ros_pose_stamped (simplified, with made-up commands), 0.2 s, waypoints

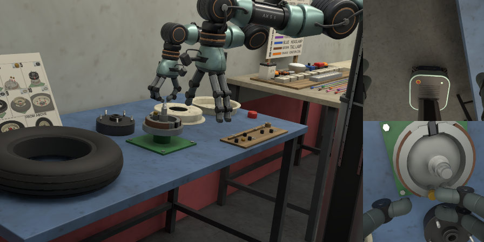R 466 -399 139, 8 2 -100, 96 25 8, 24, tips 0 -21 129, 12 20 130, -12 20 131. L 639 91 255, 0 0 -100, 0 -100 0, 126, tips 0 75 145, 12 -74 147, -12 -74 147. Base. Camera 1284 995 528, -52 -81 -27, -85 52 9
right_pose: {position: {x: 0.4663, y: -0.3988, z: 0.1386}, orientation: {x: 0.611, y: 0.790, z: 0.032, w: 0.026}}
right_gripper: {position: 0.0243}
right_thumb: {thumb_x: 0.0000, thumb_y: -0.0213, thumb_z: 0.1291}
right_index: {index_x: 0.0115, index_y: 0.0199, index_z: 0.1305}
right_middle: {middle_x: -0.0115, middle_y: 0.0201, middle_z: 0.1307}
left_pose: {position: {x: 0.6387, y: 0.0911, z: 0.2554}, orientation: {x: -1.000, y: 0.000, z: 0.002, w: 0.001}}
left_gripper: {position: 0.1261}
left_thumb: {thumb_x: 0.0000, thumb_y: 0.0751, thumb_z: 0.1454}
left_index: {index_x: 0.0115, index_y: -0.0741, index_z: 0.1465}
left_middle: {middle_x: -0.0115, middle_y: -0.0741, middle_z: 0.1465}
base: {forward: 0.0000, left: 0.0000, turn_left: 0.000}

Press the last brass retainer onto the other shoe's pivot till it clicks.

right_pose: {position: {x: 0.4192, y: -0.3790, z: 0.1354}, orientation: {x: 0.555, y: 0.831, z: 0.029, w: 0.020}}
right_gripper: {position: 0.0245}
right_thumb: {thumb_x: 0.0000, thumb_y: -0.0216, thumb_z: 0.1292}
right_index: {index_x: 0.0115, index_y: 0.0198, index_z: 0.1303}
right_middle: {middle_x: -0.0115, middle_y: 0.0201, middle_z: 0.1306}
left_pose: {position: {x: 0.6383, y: 0.0909, z: 0.2560}, orientation: {x: -1.000, y: 0.000, z: 0.001, w: 0.000}}
base: {forward: 0.0001, left: -0.0002, turn_left: 0.000}
